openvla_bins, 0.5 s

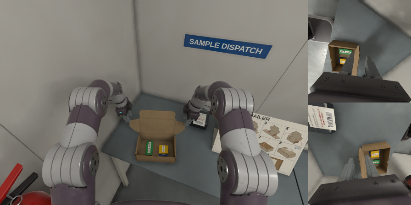R 181 102 839, -18 64 74, -7 75 -66, 34. L -148 85 855, 18 66 73, 7 -75 66, 34. Base. Camera 878, 0 -72 -69

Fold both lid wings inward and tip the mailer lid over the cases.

123 149 152 110 129 127 93 133 153 150 111 126 127 93 128 128 128
